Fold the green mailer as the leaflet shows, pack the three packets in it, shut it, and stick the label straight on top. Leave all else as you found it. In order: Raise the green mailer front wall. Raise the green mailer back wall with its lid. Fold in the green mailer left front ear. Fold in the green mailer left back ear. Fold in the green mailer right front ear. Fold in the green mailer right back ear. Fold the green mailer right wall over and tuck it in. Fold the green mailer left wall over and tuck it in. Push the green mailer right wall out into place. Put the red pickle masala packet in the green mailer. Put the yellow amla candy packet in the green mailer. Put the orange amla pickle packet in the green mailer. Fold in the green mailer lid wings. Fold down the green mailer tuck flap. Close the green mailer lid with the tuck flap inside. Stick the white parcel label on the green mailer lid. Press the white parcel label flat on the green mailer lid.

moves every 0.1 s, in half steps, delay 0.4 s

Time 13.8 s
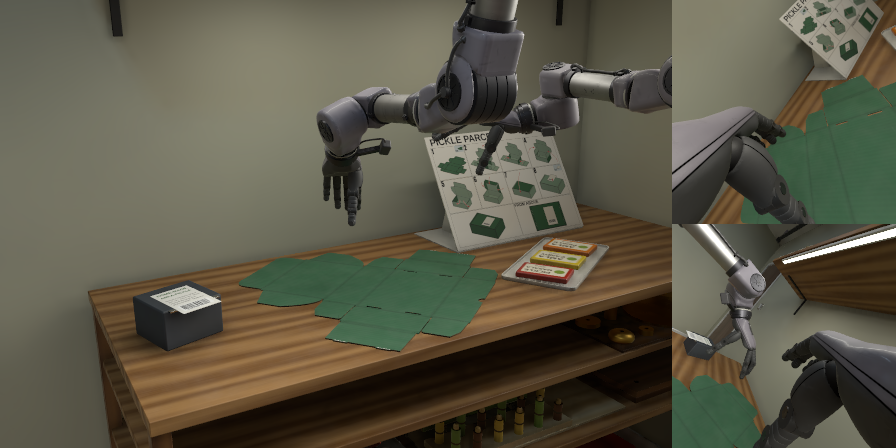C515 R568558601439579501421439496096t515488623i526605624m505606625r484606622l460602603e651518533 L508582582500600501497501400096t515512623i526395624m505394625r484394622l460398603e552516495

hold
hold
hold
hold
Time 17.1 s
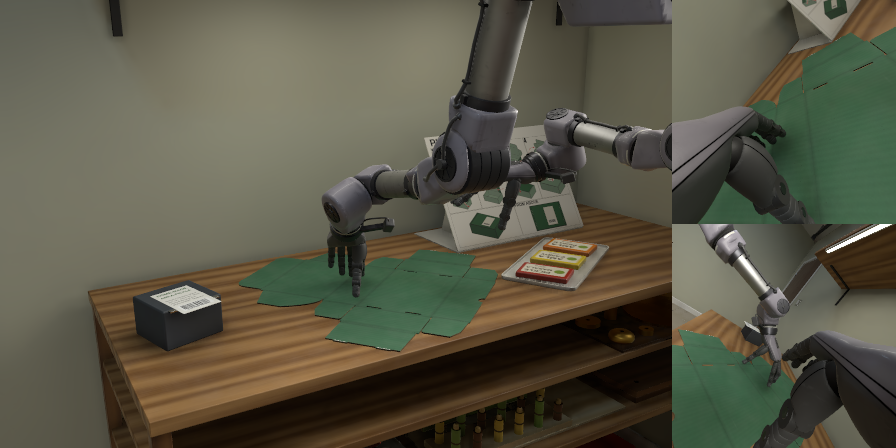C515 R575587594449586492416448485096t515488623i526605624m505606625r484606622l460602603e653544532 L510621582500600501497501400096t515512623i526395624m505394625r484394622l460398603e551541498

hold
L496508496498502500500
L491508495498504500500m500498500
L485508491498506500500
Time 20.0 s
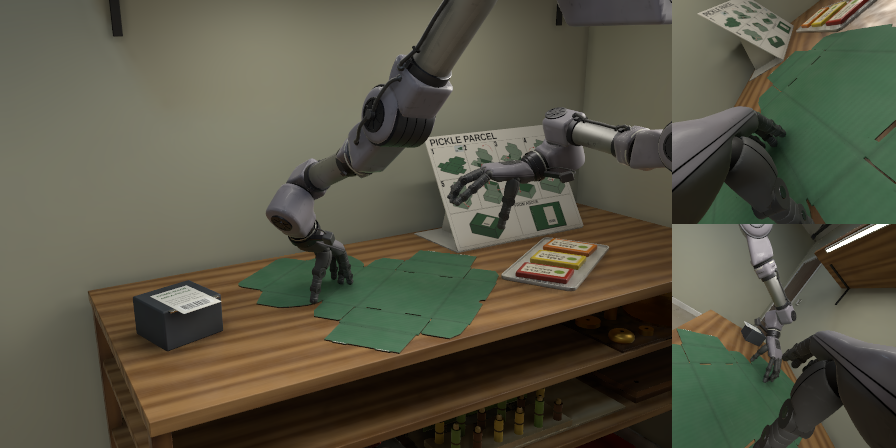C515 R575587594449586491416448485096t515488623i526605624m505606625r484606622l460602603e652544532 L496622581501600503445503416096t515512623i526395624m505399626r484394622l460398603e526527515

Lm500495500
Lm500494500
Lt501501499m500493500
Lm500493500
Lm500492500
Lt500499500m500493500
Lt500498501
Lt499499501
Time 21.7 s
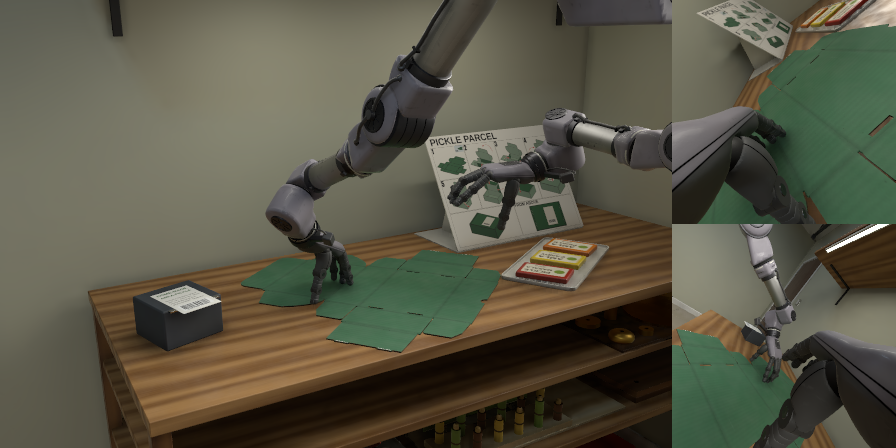C515 R575587594449586491416448486096t515488623i526605624m505606625r484606622l460602603e652544532 L496623580501600503445503416096t515512623i526395624m505392625r484394622l460398603e526527515

Rt520588454i503527478m500537480r497532480l496516486 Lt500498500m500499500
Rt489567461m500524485l496516485 Lt500498500
Rm500511491l497512487 Lt500497501
Rt487512494i500502498m500504496r500503497l499504496 Lt500497501
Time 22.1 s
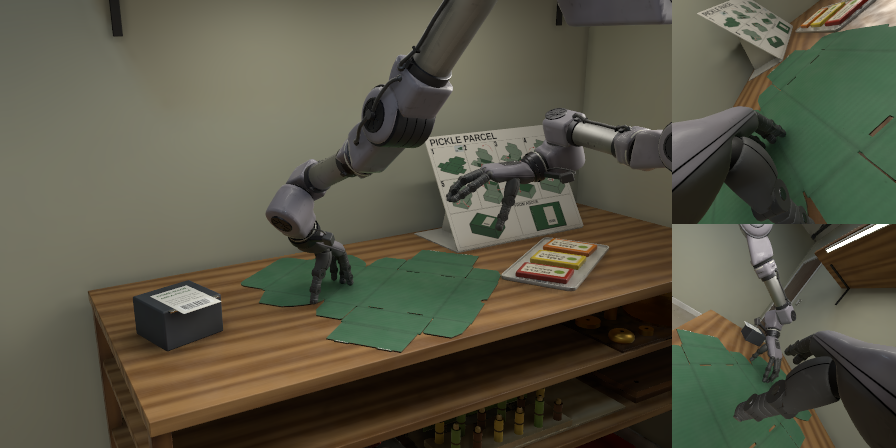C515 R575587594449586491416448486078t571534615i528628612m505625621r483618618l460605601e652544532 L496623580501600503445503416096t515513623i526395624m505392625r484394622l460398603e526527515

Rt494497504i498482515m500484511r501494506l499502497 Lt500496501m500500501
Rt492482511i494448528m500439520r504457520l504483512
Rt483468512i492424524m500403493r508414504l512444513
Rt472458504i493429508m500416458r507412466l516422485 Lm500501501
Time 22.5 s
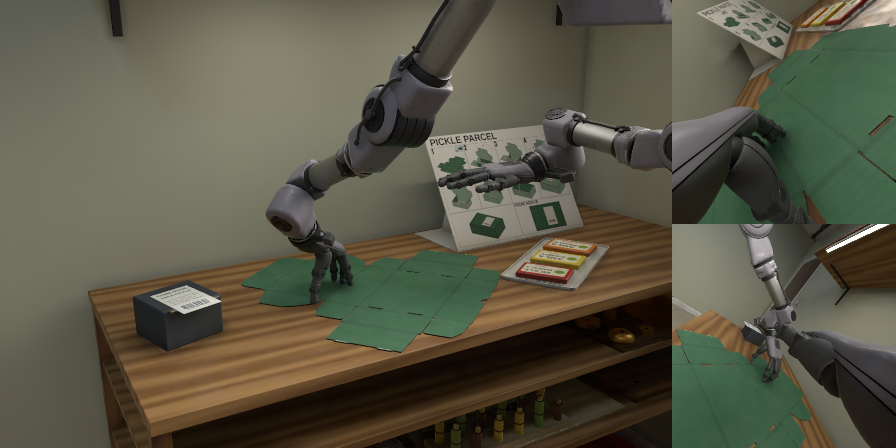C515 R575587594449586491416448486030t562600576i530640601m505650605r480642601l456620588e652544532 L496623580501600503445503416096t515511623i526395624m505392625r484394622l460398603e526527515

Rt471462496r504447448l512440461
Rt479475495m500490475r501483464l505475462
Rt489488494i500496499m500498493r500497488 Lm500502501
Rt493495495i500502501m500500495r500499494l500499494
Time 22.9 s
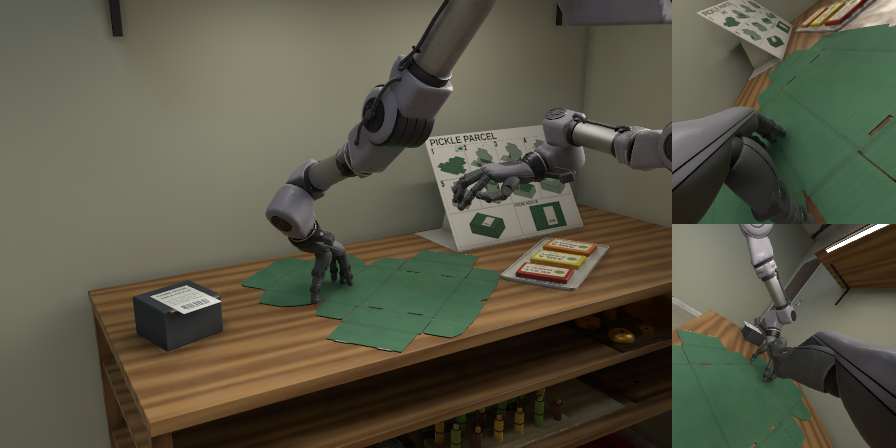C515 R575587594449586491416448486000t543571588i522566629m505553603r488556606l469562601e652544532 L496623580501600503445503416096t516510623i526395624m505392625r484394622l460398603e526527515

Rt493496496i501507502l500500496
Rt494497495i501509503
Rt494497496 Lm500503501
Rt494497497i501512504
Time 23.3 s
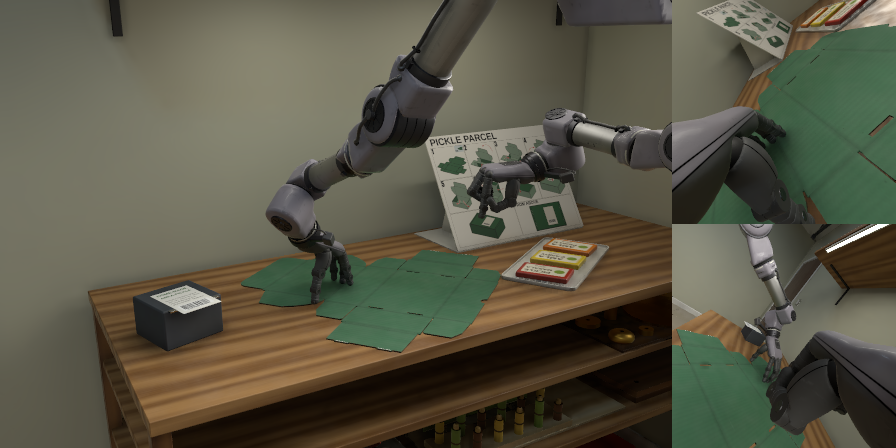C515 R575587594449586491416448486000t530547586i520539621m505543577r489540569l473537563e652544532 L496623580501600503445503416096t516510623i526395624m505392625r484394622l460398603e526527515

R504504504t494496497 L510502495
R508520515502504498500t494497497 L508488495t499498500m500503501
R509536529502508496500t494496497i501513505 L507474491498498500500
R510546537502510496500 L503472486502490500500t500503500m500500499
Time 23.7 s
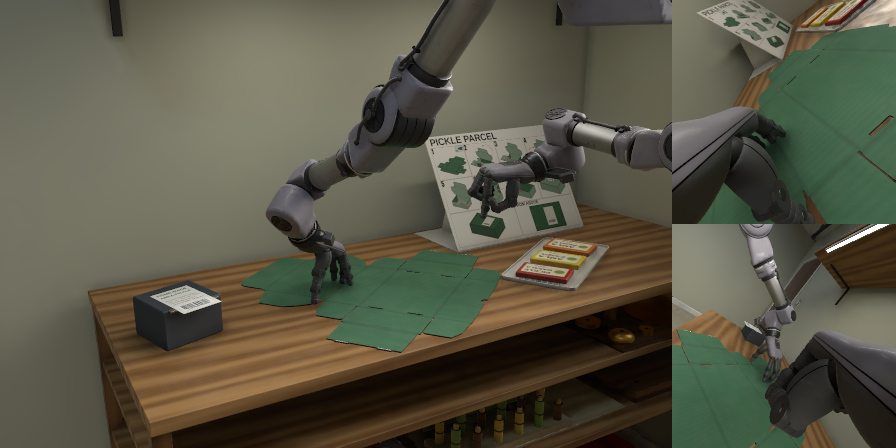C515 R575587594449586491416448486000t530545585i520538620m505544574r489540566l473537560e652544532 L496623580501600503445503416096t516510623i526395624m505392625r484394622l460398603e526527515

R510548539504510496500t495496497 L503480474506484497500t500504500m500499499
R512550539504510496500t495497496 L506488461510476495500
R510550541504512496500t498500497i500504501 L505490451512470495500m500499500
R512552541506512495500t498501498 L507490449514468495500t500501500
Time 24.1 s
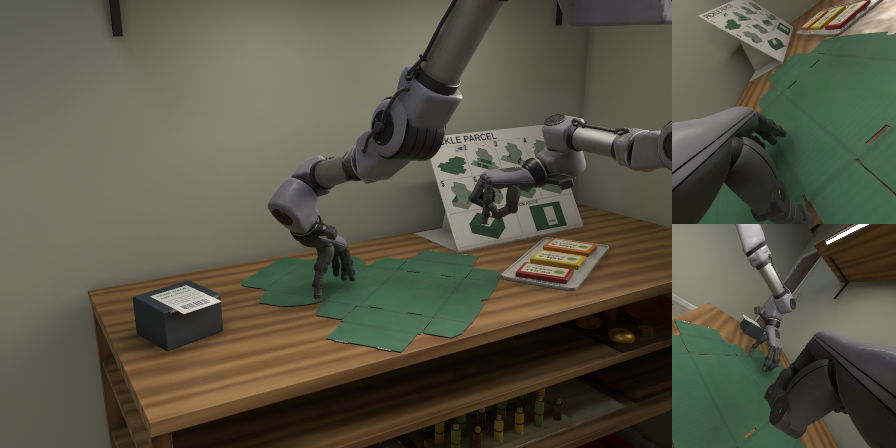C515 R577594599451587494414450489000t530544585i520539621m505544574r489540566l473537560e653544537 L498618579501600503448502415096t515509623i526395624m505395626r484394622l460398603e530533506

R510552541506510495500t498501499 L507488449514468495500
R510548539503510494500t498501499i500503501 L507490451512470495500
R510544537503510494500t498501499i500503501 L506490457512472497500
R509538529504508496500 L505494465510478497500
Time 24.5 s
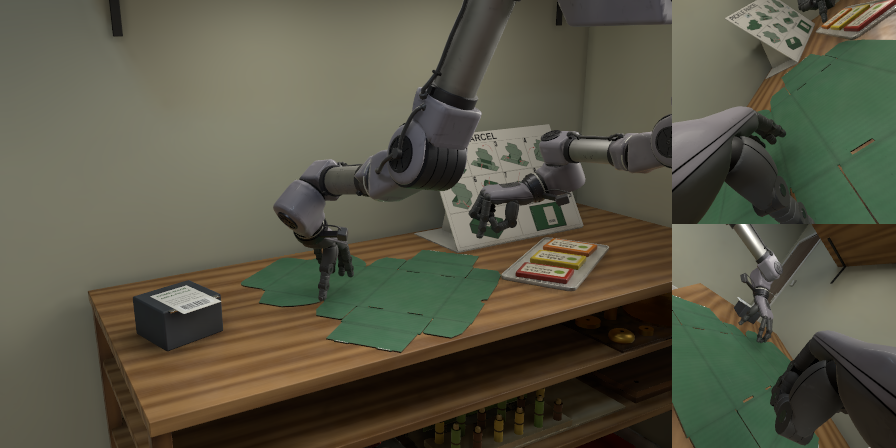C515 R579605609453588501412453495000t525542581i520545624m505544574r489540566l473537560e653543545 L499616570503599511466511406096t515512623i526395624m505394625r484394622l460398603e536540486

R506532522502506498500t499501499 L504502476506486497500
R501534514i500502501 L501518490
R500534504t499502499 L500530498502498500500
R500528500 L500528502
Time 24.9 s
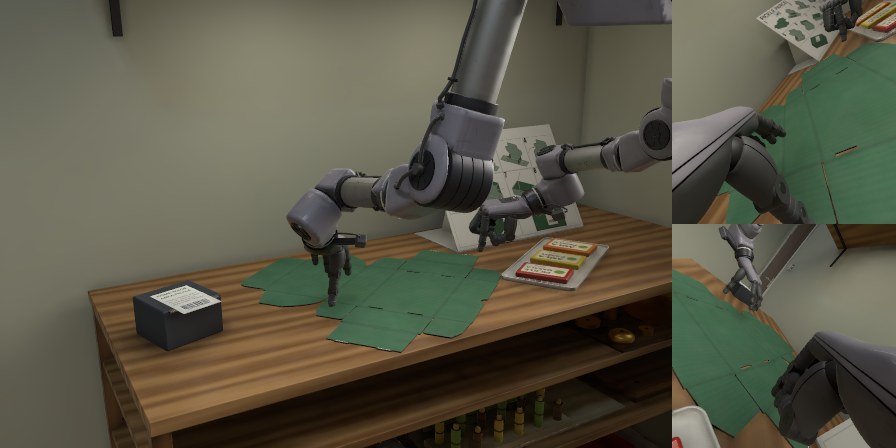C515 R581615616456590506410456499000t522542581i520545624m505544574r489540566l473537560e651541553 L501614561502598519486519403096t515513623i526395624m505394625r484394622l460398603e541542469

R500520500 L500522500
R500516500 L500516500
R500512500 L500512500
hold
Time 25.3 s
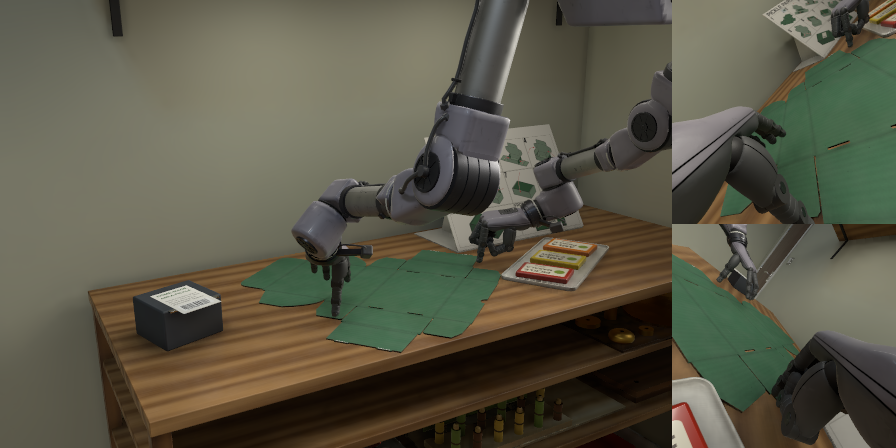C515 R581621618456590506410456501000t521544580i520547625m505544574r489540566l473537560e648538560 L501618560502598521489521403096t515513623i526395624m505394625r484394622l460398603e541542469

R502504500
hold
hold
R496502498 L507504505
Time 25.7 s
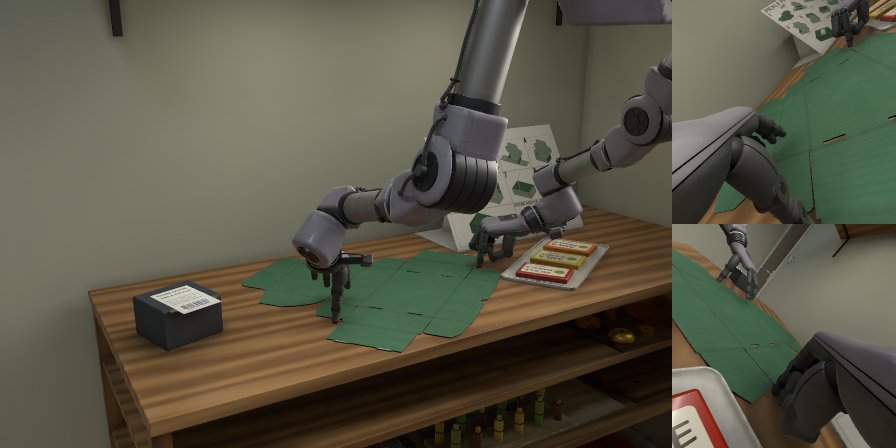C515 R581624618456590507410456501000t521544580i520547625m505544574r489540566l473537560e647536563 L501621560502598521489521403096t515513623i526395624m505394625r484394622l460398603e541542471

R490502497i500499500 L509504507t501499500
R485504489 L498504504
R482504482498500500500 L482502496
R477504468496498500500 L463502492t501496502
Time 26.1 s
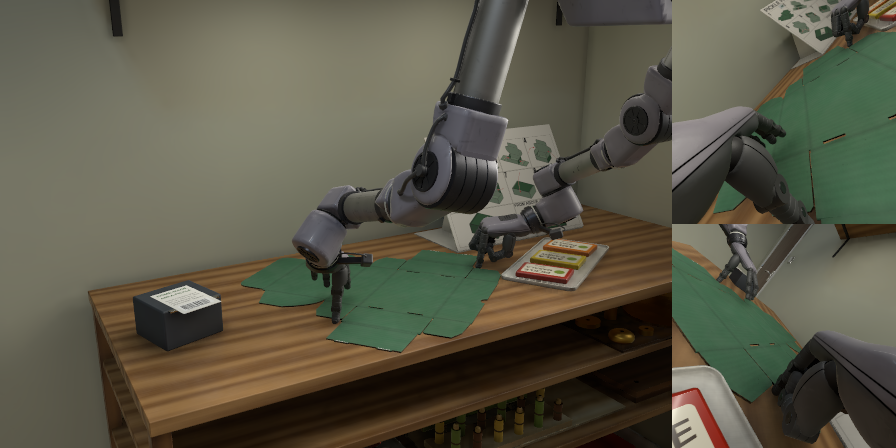C515 R581624618456590507410456501000t521544580i520547625m505544574r489540566l473537560e647536563 L501621560502598521489521403096t514514622i526395624m505394625r484394622l460398603e541542471

R474504460494496501500i500502501 L455502490
R476504458492494499500 L453502490t499497501
R480504458492494499500i500503501 L455504492t498497500
R482504458492494501500 L457504494
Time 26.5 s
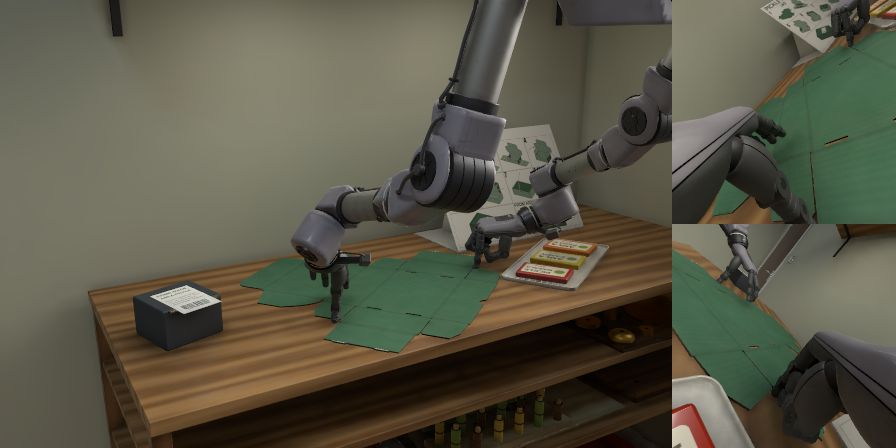C515 R578624615456590506410456501000t521544580i520545624m505544574r489540566l473537560e645537561 L498621560502598521489521403096t517513623i526395624m505394625r484394622l460398603e538541472

R486504459492494501500 L462502498
R490504459490492499500i500503501 L464502499t498498500
R490504459490492499500 L468502501t498500500
R492504459490492501500 L470502505t498503499
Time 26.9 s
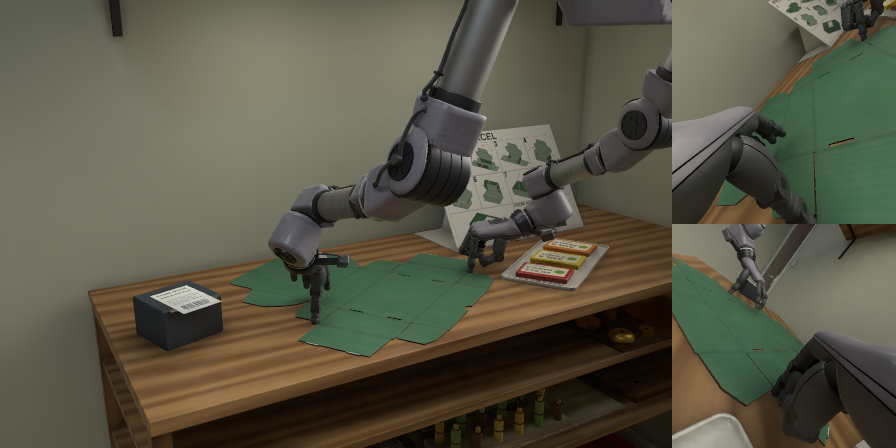C515 R573624607456590499410456499000t521544580i520546624m505544574r489540566l473537560e643538556 L488621559502598520489520403096t516512623i526395624m505394625r484394622l460398603e531539475

R496504460490492501500 L474500504t498504498
R498504462488492499500i500502501 L476500506
R500502462488492499500i500502501 L479502508t500501499
R501502464488492501500 L481500512t500501500
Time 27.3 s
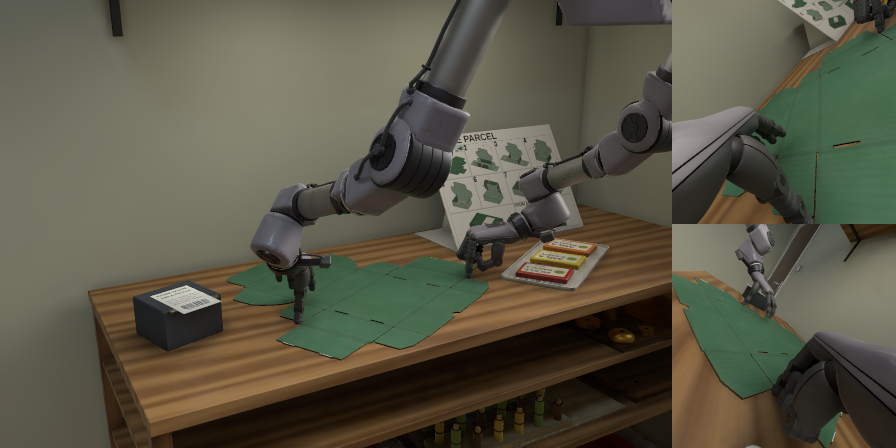C515 R572624600457590491410456497000t521544580i520547624m505544574r489540566l473537560e642539553 L481621560502598521489521403096t514513622i526395624m505394625r484394622l460398603e526537479

R503502466488492501500i500499500 L485500511t501500501
R505502465488492499500i500498499 L485500515
R505502465488492499500 L487502515
R505502467488490501500 L491502515
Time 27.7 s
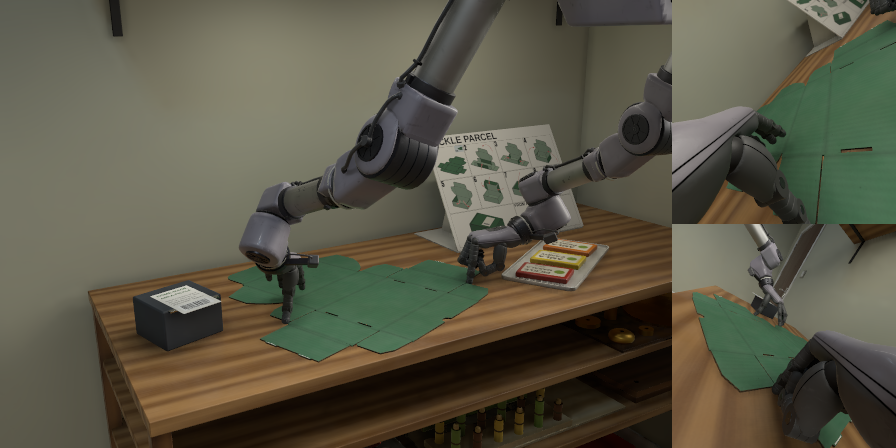C515 R572624592457589482410456496000t521544580i521549625m505544574r489540566l473537560e642540552 L477621561502598521489521403096t513517620i526395624m505394625r484394622l460398603e522534485

R509504467488490501500i500499500 L494500517
R509504469488492499500i500502501 L496500518
R509504469488492499500i500501500 L498502518
R507502471490492499500i500498499 L498502516t501498501
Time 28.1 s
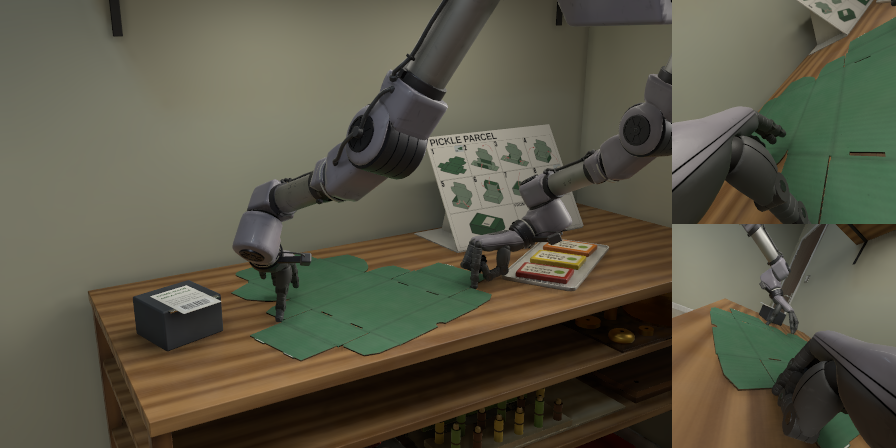C515 R573624584459586471411455494000t521544580i520548624m505544574r489540566l473537560e642540551 L474621565502598521489521403096t514519620i526395624m505394625r484394622l460398603e519532491

R504502480494494499500 L499500512
R503502488496496500500i500496499
hold
Ri500497499
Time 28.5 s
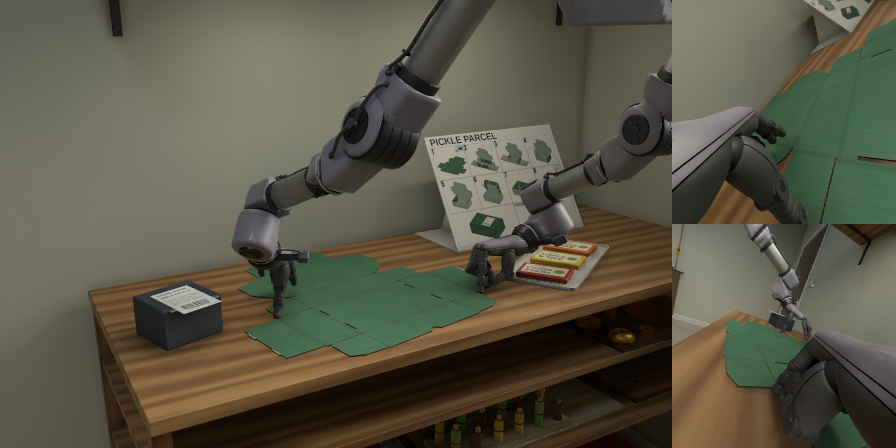C515 R574624578461584462411455492000t521544580i521548625m505544574r489540566l473537560e642540551 L473621569502598521489521403096t514519619i526395624m505394625r484394622l460398603e517530497

Ri500499499 Lt501497501
R502498500 L500498500t501498501
R504484500i500499499 L500482500
R504466502i500498499 L500464500
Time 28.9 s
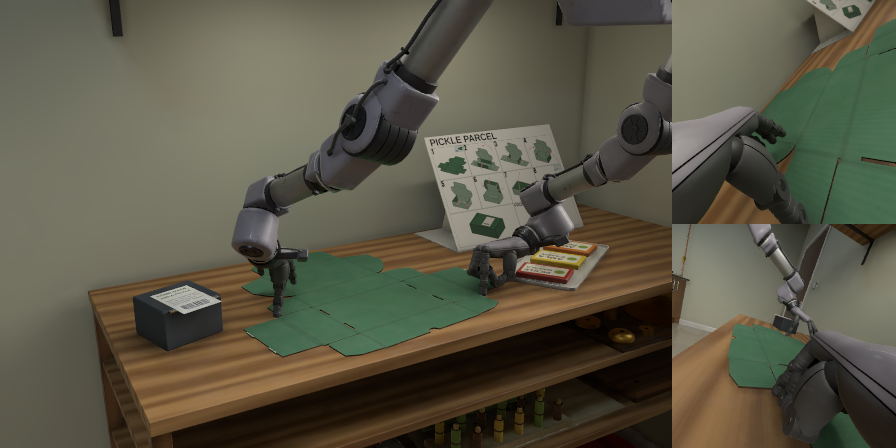C515 R575624577461583460411455492000t521544580i520547624m505544574r489540566l473537560e641539551 L473621569502598521489521403096t514519620i526395624m505394625r484394622l460398603e517529498

R499456508i500499500 L509454491t500497502
R494450517 L523450488t500496502
R489442529 L538444482
R487442533i500501501 L548442479
